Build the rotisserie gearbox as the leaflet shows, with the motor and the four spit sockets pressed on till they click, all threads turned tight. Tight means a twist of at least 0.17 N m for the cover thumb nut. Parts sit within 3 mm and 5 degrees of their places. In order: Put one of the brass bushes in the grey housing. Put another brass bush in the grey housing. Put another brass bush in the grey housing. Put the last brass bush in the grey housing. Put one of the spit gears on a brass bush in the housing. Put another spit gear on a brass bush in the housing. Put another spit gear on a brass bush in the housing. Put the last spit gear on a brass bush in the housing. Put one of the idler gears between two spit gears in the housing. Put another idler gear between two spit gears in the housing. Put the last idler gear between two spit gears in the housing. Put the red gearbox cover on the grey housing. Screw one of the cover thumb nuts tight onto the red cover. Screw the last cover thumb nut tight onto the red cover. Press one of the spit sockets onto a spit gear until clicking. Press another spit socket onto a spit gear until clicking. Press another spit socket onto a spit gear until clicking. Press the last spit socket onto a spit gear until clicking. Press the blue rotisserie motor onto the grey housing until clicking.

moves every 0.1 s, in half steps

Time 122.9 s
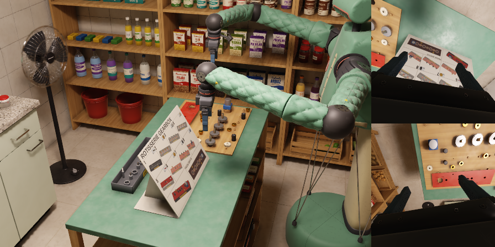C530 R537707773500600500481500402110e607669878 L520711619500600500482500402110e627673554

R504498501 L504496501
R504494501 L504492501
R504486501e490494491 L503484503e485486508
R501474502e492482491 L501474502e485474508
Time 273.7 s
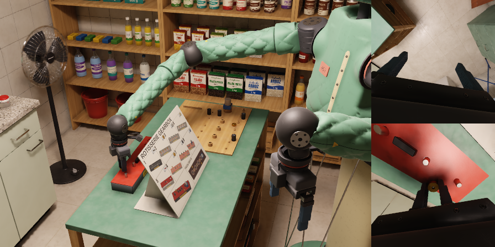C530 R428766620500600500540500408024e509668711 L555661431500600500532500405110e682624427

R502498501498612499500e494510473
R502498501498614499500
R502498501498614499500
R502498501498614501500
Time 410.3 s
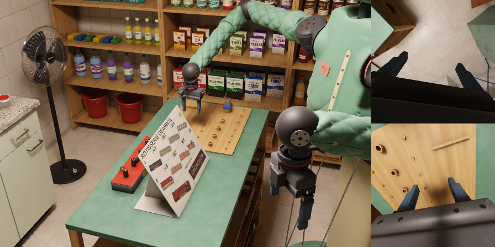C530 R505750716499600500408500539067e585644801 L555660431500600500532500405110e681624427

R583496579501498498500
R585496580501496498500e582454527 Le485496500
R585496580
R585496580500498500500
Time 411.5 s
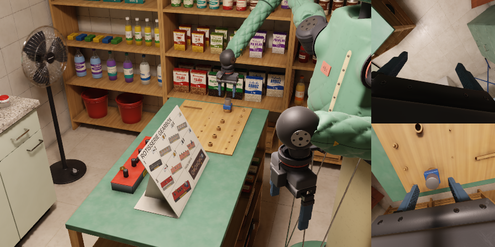C530 R555752764500600500406500534067e635611808 L556661431500600500532500405110e680624427

R516516515
hold
hold
hold
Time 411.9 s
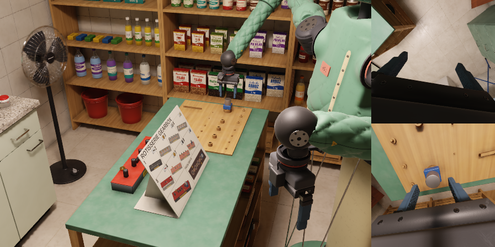C530 R556754765500600500406500534067e635611808 L555661431500600500532500405110e680624427

hold
hold
hold
hold
hold
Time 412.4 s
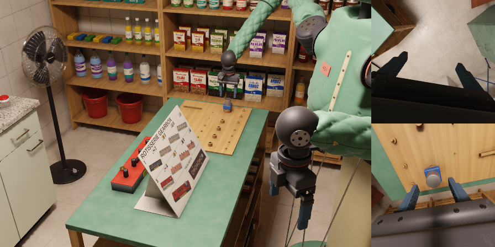C530 R556754765500600500406500534067e635611808 L555660431500600500532500405110e680624427

R502520499
R502542499
R502558501
R501560502
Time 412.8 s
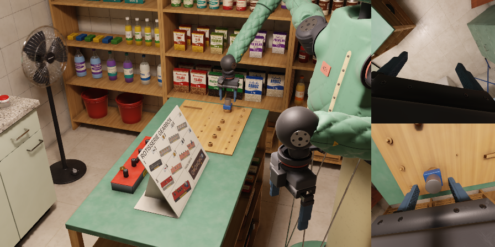C530 R556760764500600500406500534067e630615809 L555661431500600500532500405110e680624427

R504550501
R502532499
R504514501
R502502501499500502500
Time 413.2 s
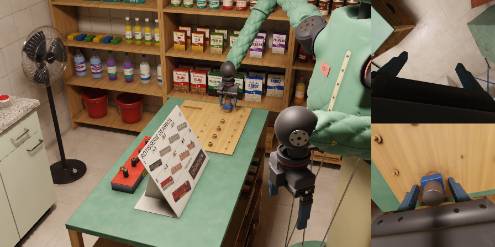C530 R556770765501600500406500534067e624618809 L555660431500600500532500405110e680624427

R502498499
R502498499500500500460
R502498499500500500460
R500498500500500500460
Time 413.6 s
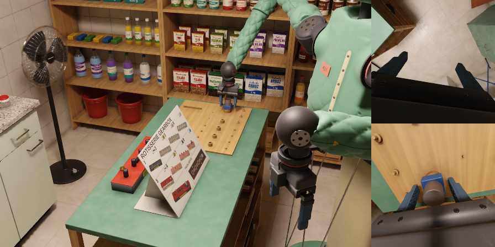C530 R556770765500600500406500534067e624618809 L555660431500600500532500405110e680624427

hold
R502498501500500500460
R502498501500500500490
R502498501500500500490
R502498501500500500490
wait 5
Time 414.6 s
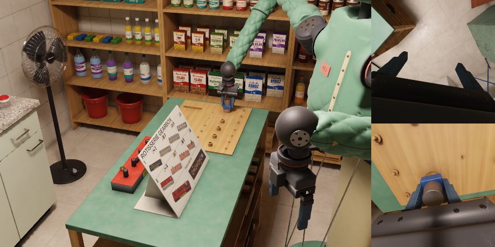C530 R556770765500600500406500534044e624618809 L555660431500600500532500405110e680624427

R502474501e516498501
R499450498
R481434480
R460434461
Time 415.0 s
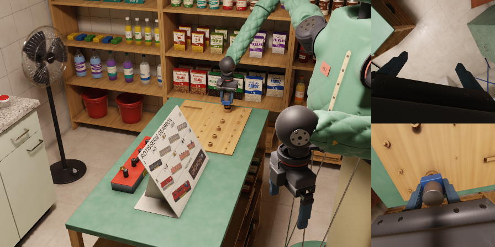C530 R553760762500600500406500533044e629616809 L556660431500600500532500405110e680624427

R438448442
R427466432
R418482425e430554502
R418488427e423560498
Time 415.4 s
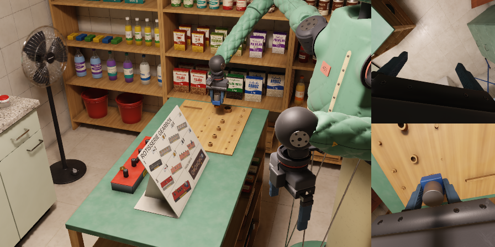C530 R538754748501600500406501534044e620622809 L555661431501600500532500405110e680624427

R418488425e418558494
R420488426e414556489
R423488424499498502500
R423490424
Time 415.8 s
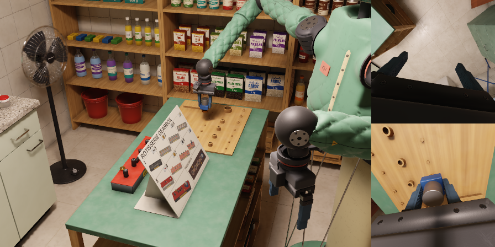C530 R521753733500600500406500533044e604633807 L555660431500600500532500405110e681624427

R419490423
R418490425
R419490428
R420488426
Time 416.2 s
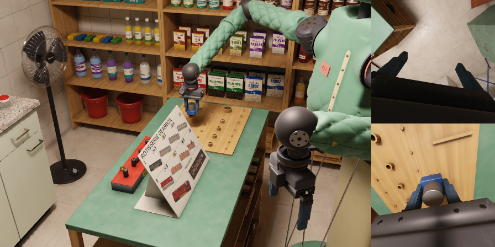C530 R503752717500600500406501533044e586643802 L555661431501600500532500405110e681624427

R422490426
R422488426
R420490426e406542444
R420488426
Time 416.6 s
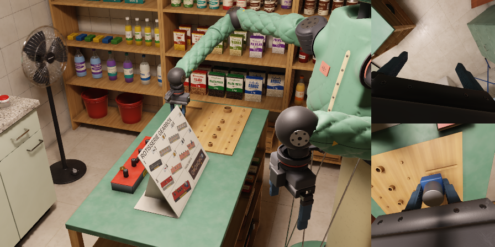C530 R486750702500600500406501533044e569653793 L555660431500600500532500405110e681624427

R420488426
R420490426
R419492428501498502500
R421494428
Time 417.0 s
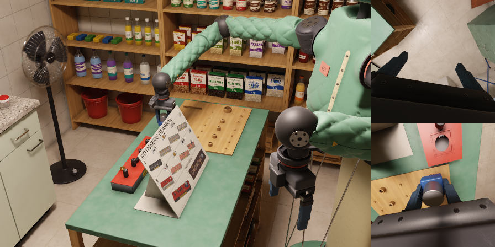C530 R471749689500600500405500532044e553660780 L555661431500600500532500405110e681624427

R427498432e423528424
R433506438500500500500e427524424
R449514453
R469518472
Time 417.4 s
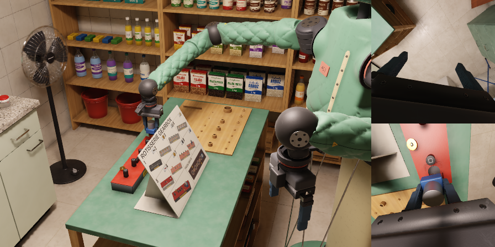C530 R456752675501600500405500532044e540664767 L555661431500600500532500405110e681624427

R488512490
hold
hold
hold
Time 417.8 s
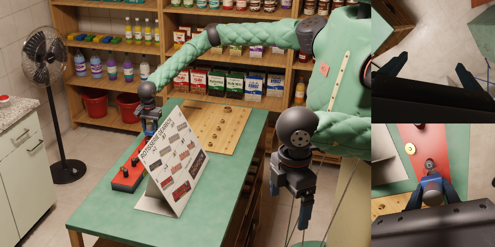C530 R455753674500600500405500532044e538665765 L555661431500600500532500405110e682624427

hold
hold
R500498500
R499498502
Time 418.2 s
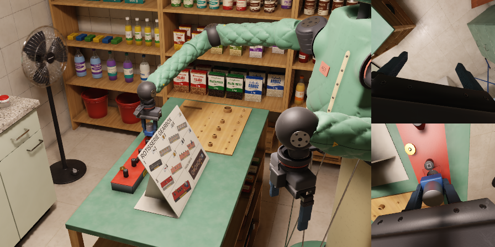C530 R455753674500600500405500532044e538666765 L555661431500600500532500405110e682624427

hold
hold
hold
hold
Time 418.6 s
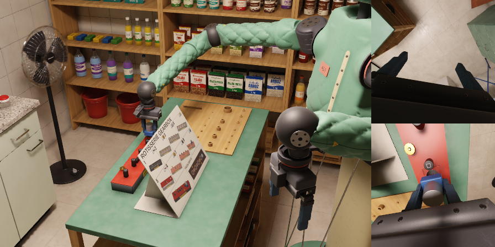C530 R455753674500600500405500532044e538666765 L555661431500600500532500405110e682624427

R504514501
R506532502
R503536503
R503526503
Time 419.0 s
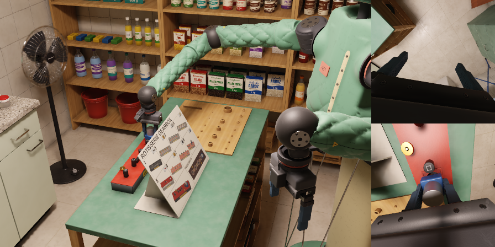C530 R455760674500600500405500532044e538668764 L555661431500600500532500405110e682624427

R501518502
R501518502
R501520502
R503518503
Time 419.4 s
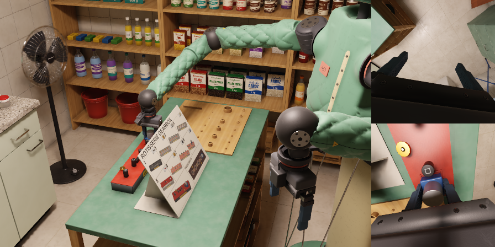C530 R455764674500600500405500532044e538670763 L555661431500600500532500405110e682624427

R503512503
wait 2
R502502501
R502506501
R502510501
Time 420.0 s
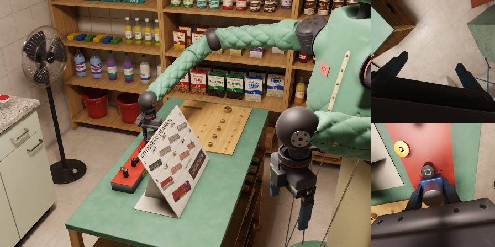C530 R455765674500600500405500532044e538670763 L555661431500600500532500405110e682624427

R501516502
R501518502
R501522502
hold
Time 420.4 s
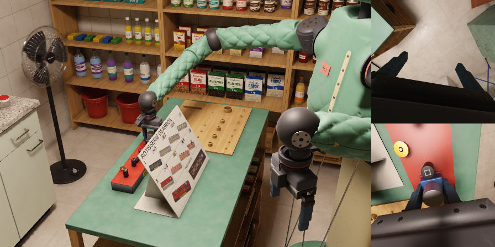C530 R455766674500600500405500532044e538671763 L556661431500600500532500405110e681624427

hold
R501512502
R501504502
R501498502
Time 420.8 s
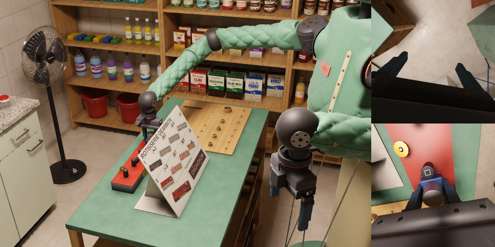C530 R455766674500600500405500532044e538671763 L555661431500600500532500405110e681624427

R501494502
R501492502
hold
hold
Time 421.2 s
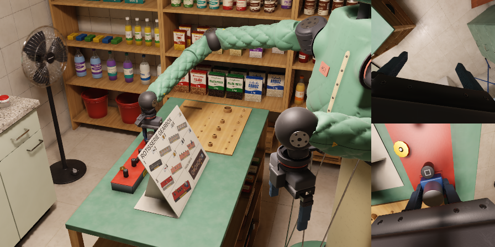C530 R455766674500600500405500532044e538671763 L555661431500600500532500405110e682624427

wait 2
R502494501
R501498502
hold
R501500502500500500516
hold
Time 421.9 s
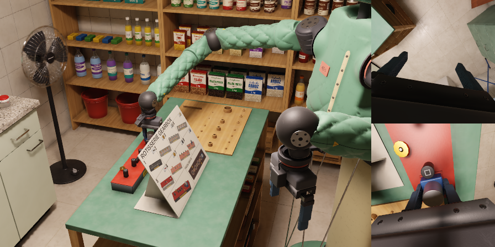C530 R455766674500600500405500532044e538671763 L555661431500600500532500405110e682624427

hold
hold
hold
hold
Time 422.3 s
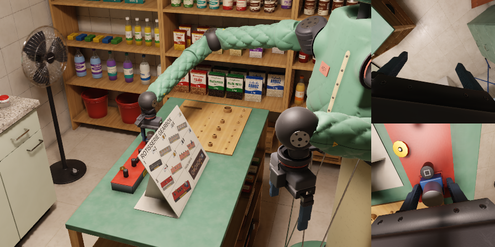C530 R455766674500600500405500532060e538671763 L555661431500600500532500405110e681624427

hold
hold
hold
R504498501
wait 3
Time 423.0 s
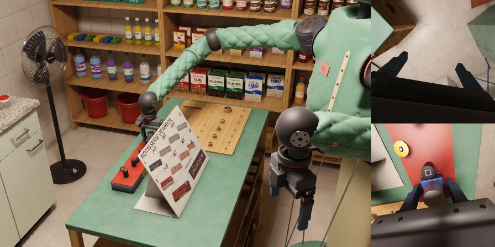C530 R456766674500600500405500532060e538671763 L555661431500600500532500405110e682624427

R501474502
R501450502
R501422502
R503406503500500500510e496470505
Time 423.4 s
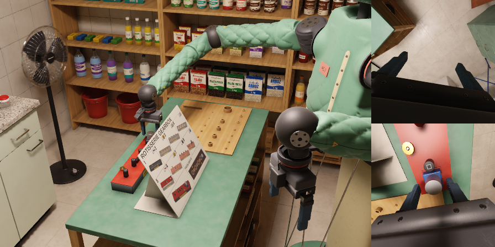C530 R456755674500600500405500532060e539668765 L555661431500600500532500405110e682624427

R501394502e494464505
R502390501500500500521
R501392502
R500400500500500500504
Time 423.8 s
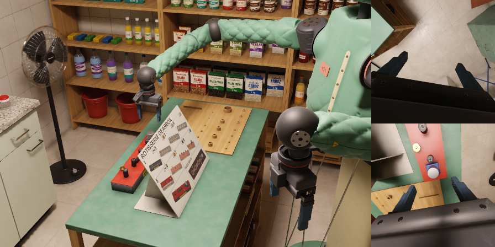C530 R456733674500600500405499532085e540660768 L555661431500600500532500405110e682624427

R500420500
R501442502
R503472505
hold
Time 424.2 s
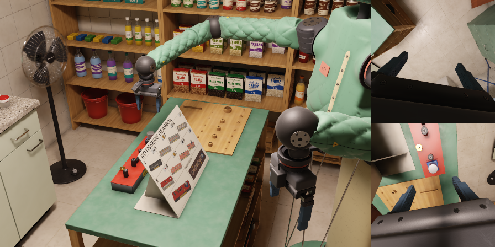C530 R456723674499600500405499532085e540656769 L555661431500600500532500405110e681624427

hold
hold
hold
hold
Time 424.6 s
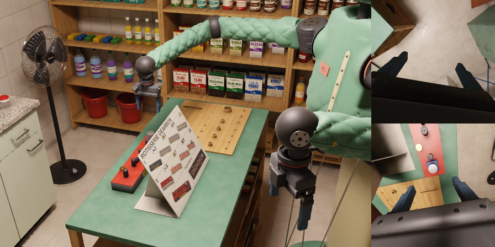C530 R456724674500600500405500532085e540656769 L555661431500600500532500405110e681624427

hold
hold
hold
hold
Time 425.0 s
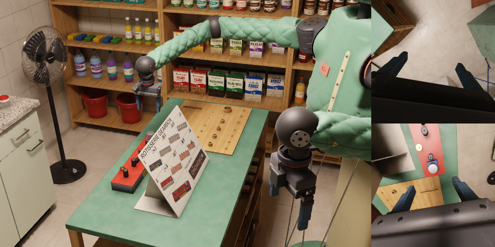C530 R456724674500600500405499532085e540656769 L555661431500600500532500405110e682624427

done
